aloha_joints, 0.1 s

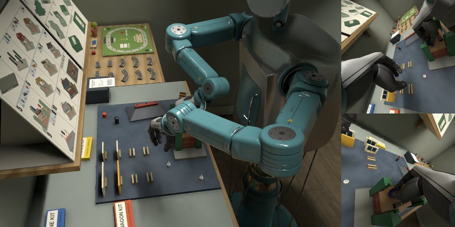R joints 95 -5 -102 107 70 -115 156, 367 9 115, 3 -2 -100, 71 -71 4, 0, tips 15 37 124, 16 59 125, 7 45 64. L joints 105 58 -105 114 95 -41 -7, 467 164 162, 3 -5 -100, -50 86 -6, 25, tips 15 -27 124, 22 -67 125, 5 -67 126. Torso joints 326. Base. Camera 562 1007 915, -12 -80 -60, -99 15 -1
[1.826, 1.012, -1.833, 1.991, 1.662, -0.711, -0.120, 0.26, 0.015, -0.027, 0.124, 0.022, -0.067, 0.125, 0.005, -0.067, 0.126, 1.658, -0.089, -1.783, 1.871, 1.218, -2.008, 2.719, 0.00, 0.015, 0.037, 0.124, 0.016, 0.059, 0.125, 0.007, 0.045, 0.064, 0.326, 0.000, 0.000, 0.000]

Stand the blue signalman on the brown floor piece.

[1.826, 1.012, -1.833, 1.991, 1.662, -0.711, -0.121, 0.26, 0.015, -0.026, 0.124, 0.022, -0.067, 0.125, 0.005, -0.067, 0.126, 1.655, -0.098, -1.790, 1.874, 1.214, -2.016, 2.734, 0.00, 0.016, 0.043, 0.122, 0.017, 0.053, 0.123, 0.007, 0.045, 0.065, 0.326, 0.000, 0.000, 0.000]
